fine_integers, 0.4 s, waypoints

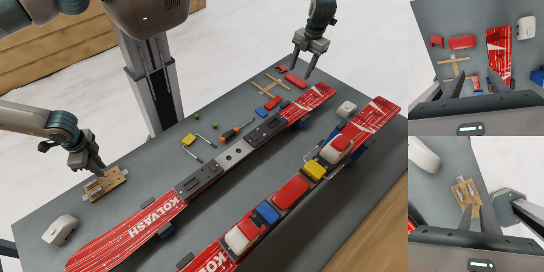R 283 -444 72, 0 0 -100, -86 52 0, 21. L 448 433 146, 0 0 -100, 100 0 0, 68. Base. Camera 833 -361 801, -48 33 -81, 62 78 -4
28270,-44421,7166,-15403,27345,47,2146,44769,43279,14633,-22249,-22167,39,6779,0,0,0

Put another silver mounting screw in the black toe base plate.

28139,-44563,3613,-15778,27203,-18,2146,44804,43285,14608,-22250,-22165,43,6779,3,-7,0
